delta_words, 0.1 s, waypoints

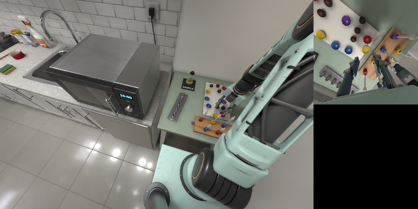R 408 604 347, 0 100 -1, 55 0 -84, 50. Camera 722, 0 85 53, 100 0 0

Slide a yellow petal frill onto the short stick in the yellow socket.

R right 3 down 45 away 1 cw 6
